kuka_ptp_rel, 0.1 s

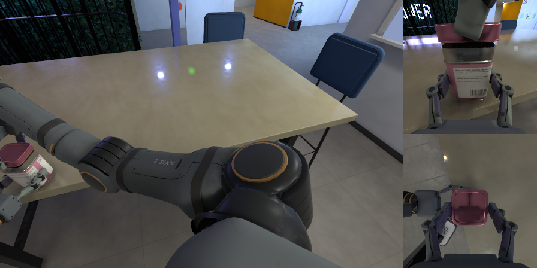R joints 66 -6 49 6 -97 -23, 730 -127 138, 30 17 -94, 49 -87 0, 81. L joints 47 -14 33 78 -48 84, 727 -117 48, 50 -86 -14, -87 -50 -1, 73. Torso joints 813. Camera 94 -73 550, 33 -63 -70, -89 -46 0

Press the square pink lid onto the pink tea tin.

R: PTP_REL {A1 -0.15, A2 0.00, A3 -0.12, A4 -0.01, A5 0.26, A6 -0.04}
R: GRIP(67.0)
L: GRIP(63.4)
